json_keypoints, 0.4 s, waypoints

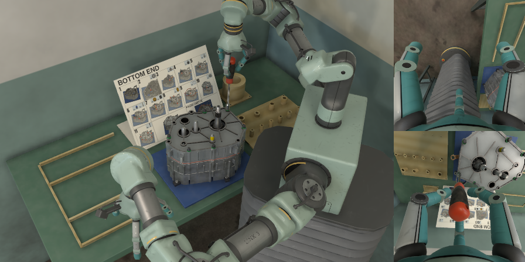R 374 -277 373, 0 0 -100, 87 50 0, 36, tips 0 -26 146, 23 13 147, -22 13 147. L 409 369 312, 0 0 -100, 98 -19 0, 142, tips 0 82 146, 71 -41 147, -71 -41 147. Base. Camera 53 927 1295, 24 -67 -70, -94 -35 0
{"right": {"points": [373.4, -276.5, 493.1, 349.2, -290.8, 373.1, 398.1, -262.7, 373.1], "thumb": [0.0, -26.3, 146.4], "index": [22.7, 13.1, 146.5], "middle": [-22.4, 13.4, 146.6]}, "left": {"points": [408.5, 369.0, 432.2, 488.4, 353.0, 312.5, 329.3, 384.1, 311.8], "thumb": [0.0, 81.7, 146.4], "index": [70.6, -40.9, 146.8], "middle": [-71.4, -41.3, 146.8]}, "base": [0.0, 0.0, 0.000]}

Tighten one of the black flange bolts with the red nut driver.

{"right": {"points": [372.8, -276.7, 493.4, 370.9, -305.2, 373.4, 375.1, -248.7, 373.3], "thumb": [0.0, -26.2, 146.4], "index": [21.7, 12.4, 146.4], "middle": [-22.5, 13.6, 146.5]}, "left": {"points": [408.3, 369.5, 432.2, 488.4, 352.9, 312.7, 329.3, 384.1, 311.6], "thumb": [0.0, 81.7, 146.8], "index": [70.5, -40.8, 146.8], "middle": [-70.5, -39.8, 146.7]}, "base": [0.1, -0.3, 0.001]}
